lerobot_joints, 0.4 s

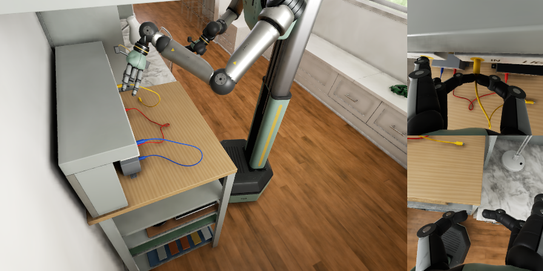R joints -1 48 -52 137 14 -67 115, 410 -118 120, 63 20 -75, 45 -88 14, 24, tips 0 -22 129, 23 102 129, 0 20 130, -23 103 129. L joints 40 25 -44 95 23 -101 116, 684 261 229, 48 43 -76, 35 -89 -28, 1, tips 0 11 130, 23 -88 141, 0 -7 133, -23 -77 145. Torso joints 922. Base. Camera 473 1108 783, -11 -69 -71, -99 11 5
{"right_j1.pos": -1.4, "right_j2.pos": 47.8, "right_j3.pos": -52.1, "right_j4.pos": 137.3, "right_j5.pos": 13.7, "right_j6.pos": -67.0, "right_j7.pos": 115.4, "right_grip.pos": 19, "right_thumb_x.pos": 0.0, "right_thumb_y.pos": -22.3, "right_thumb_z.pos": 128.6, "right_index_x.pos": 23.0, "right_index_y.pos": 102.2, "right_index_z.pos": 129.3, "right_middle_x.pos": 0.0, "right_middle_y.pos": 19.8, "right_middle_z.pos": 130.4, "right_ring_x.pos": -23.0, "right_ring_y.pos": 102.6, "right_ring_z.pos": 128.9, "left_j1.pos": 39.9, "left_j2.pos": 25.1, "left_j3.pos": -43.9, "left_j4.pos": 95.0, "left_j5.pos": 23.0, "left_j6.pos": -101.1, "left_j7.pos": 116.4, "left_grip.pos": 1, "left_thumb_x.pos": 0.0, "left_thumb_y.pos": 11.4, "left_thumb_z.pos": 130.3, "left_index_x.pos": 23.0, "left_index_y.pos": -87.9, "left_index_z.pos": 140.7, "left_middle_x.pos": 0.0, "left_middle_y.pos": -7.0, "left_middle_z.pos": 132.9, "left_ring_x.pos": -23.0, "left_ring_y.pos": -77.0, "left_ring_z.pos": 145.3, "t1.pos": 922.2, "forward.pos": 0.0, "left.pos": 0.0, "turn_left.pos": 0.0}

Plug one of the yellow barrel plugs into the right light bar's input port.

{"right_j1.pos": -1.4, "right_j2.pos": 47.8, "right_j3.pos": -52.1, "right_j4.pos": 137.3, "right_j5.pos": 13.8, "right_j6.pos": -67.0, "right_j7.pos": 115.4, "right_grip.pos": 19, "right_thumb_x.pos": 0.0, "right_thumb_y.pos": -22.1, "right_thumb_z.pos": 128.7, "right_index_x.pos": 23.0, "right_index_y.pos": 102.2, "right_index_z.pos": 129.2, "right_middle_x.pos": 0.0, "right_middle_y.pos": 19.7, "right_middle_z.pos": 130.5, "right_ring_x.pos": -23.0, "right_ring_y.pos": 102.9, "right_ring_z.pos": 128.6, "left_j1.pos": 40.0, "left_j2.pos": 25.2, "left_j3.pos": -44.1, "left_j4.pos": 95.3, "left_j5.pos": 23.1, "left_j6.pos": -101.3, "left_j7.pos": 116.6, "left_grip.pos": 25, "left_thumb_x.pos": 0.0, "left_thumb_y.pos": 26.9, "left_thumb_z.pos": 129.0, "left_index_x.pos": 23.0, "left_index_y.pos": -101.4, "left_index_z.pos": 130.4, "left_middle_x.pos": 0.0, "left_middle_y.pos": -25.8, "left_middle_z.pos": 130.6, "left_ring_x.pos": -23.0, "left_ring_y.pos": -101.0, "left_ring_z.pos": 130.6, "t1.pos": 922.2, "forward.pos": 0.0, "left.pos": 0.0, "turn_left.pos": 0.0}
